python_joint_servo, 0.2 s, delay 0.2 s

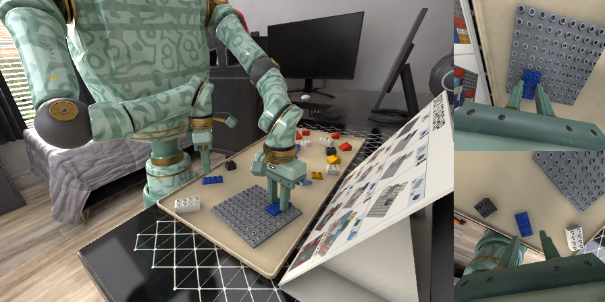R joints 45 13 -89 109 80 -117 82, 252 4 67, 0 -1 -100, 77 -64 1, 41. L joints 50 5 -66 60 73 -99 -16, 480 44 29, 0 1 -100, -99 10 0, 24. Torso joints 389. Base. Camera 730 -321 372, -69 59 -42, 67 74 -7
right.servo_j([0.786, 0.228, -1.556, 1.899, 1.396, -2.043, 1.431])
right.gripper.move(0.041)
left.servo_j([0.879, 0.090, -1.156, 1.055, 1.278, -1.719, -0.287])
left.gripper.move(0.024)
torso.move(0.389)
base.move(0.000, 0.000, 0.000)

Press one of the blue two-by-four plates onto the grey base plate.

right.servo_j([0.771, 0.193, -1.564, 1.859, 1.369, -2.020, 1.396])
left.servo_j([0.869, 0.075, -1.163, 1.003, 1.251, -1.664, -0.330])
left.gripper.move(0.001)
torso.move(0.388)
